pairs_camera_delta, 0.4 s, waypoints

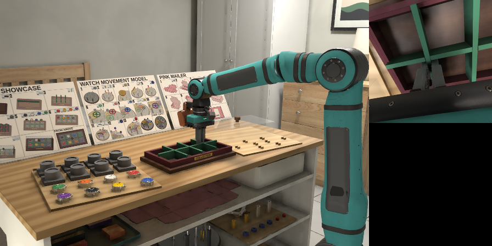R 64 82 1536, -1 97 24, -77 15 -62, 7. Base. Camera 485, 1 -97 -23

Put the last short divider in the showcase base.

position x=+0 y=+0 z=+0 rotation rx=-0.1 ry=-0.1 rz=+0.0 grip=+52 | base forward=+0 left=+0 turn_left=+0.0
